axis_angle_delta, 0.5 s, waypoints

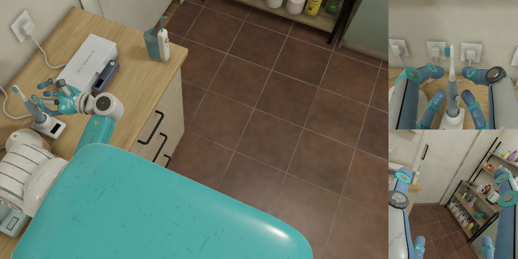R 380 -384 1286, 63 78 -7, 73 -62 -29, 126, tips 0 -73 123, 72 0 123, 0 72 123, -72 0 123. L 275 562 1033, -17 98 -13, 68 21 70, 36, tips 0 24 123, 25 0 123, 0 -25 123, -25 0 123. Camera -53 -82 1952, 40 19 -89, 43 -91 0

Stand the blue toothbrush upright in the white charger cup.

right position: 0.0 0.0 0.0
left position: 0.3 -1.4 0.8; rotation: -1.00 -0.05 0.00 2.7; thumb: 0.0 0.0 0.0; index: 0.0 0.0 0.0; middle: 0.0 0.0 0.0; ring: 0.0 0.0 0.0
